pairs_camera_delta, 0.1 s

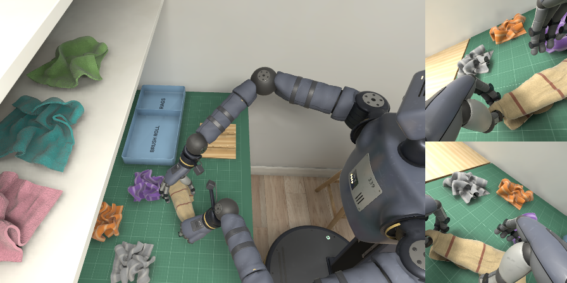R -119 198 1104, 15 79 59, -96 26 -10, 79, tips 15 0 124, 21 94 126, 4 94 125, -13 94 122, -27 93 108. L -74 314 1062, -6 49 87, 95 -23 20, 3, tips 16 -40 123, 23 -59 125, 7 -57 124, -10 -43 56, -22 -41 51. Base. Camera 1840, 0 -63 -78

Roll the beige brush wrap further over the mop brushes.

R: position x=+0 y=+0 z=+0 grip=+1 thumb thumb_x=+0 thumb_y=+1 thumb_z=+0 index index_x=+0 index_y=+0 index_z=+0 middle middle_x=+0 middle_y=+0 middle_z=+0 ring ring_x=+0 ring_y=+0 ring_z=+0 little little_x=-1 little_y=+2 little_z=-1 | L: position x=+0 y=-3 z=-4 grip=-3 thumb thumb_x=+0 thumb_y=-8 thumb_z=-3 index index_x=-1 index_y=+4 index_z=-1 middle middle_x=+0 middle_y=+3 middle_z=-1 ring ring_x=+0 ring_y=+0 ring_z=+0 little little_x=+1 little_y=+0 little_z=+1 | base forward=+0 left=+0 turn_left=+0.0
